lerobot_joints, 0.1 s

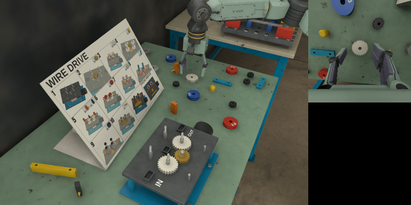R joints 44 100 -89 85 -80 91 -56, 799 -11 865, 0 0 -100, 99 13 0, 69. Torso joints 613. Base. Camera 484 856 1467, 38 -66 -65, -87 -49 0
{"j1.pos": 44.1, "j2.pos": 100.1, "j3.pos": -89.4, "j4.pos": 85.0, "j5.pos": -80.0, "j6.pos": 91.5, "j7.pos": -56.3, "grip.pos": 58, "t1.pos": 613.1, "forward.pos": 0.0, "left.pos": 0.0, "turn_left.pos": 0.0}

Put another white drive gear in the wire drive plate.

{"j1.pos": 44.2, "j2.pos": 99.6, "j3.pos": -89.9, "j4.pos": 85.2, "j5.pos": -80.5, "j6.pos": 90.9, "j7.pos": -56.3, "grip.pos": 58, "t1.pos": 613.0, "forward.pos": 0.0, "left.pos": -0.1, "turn_left.pos": 0.0}
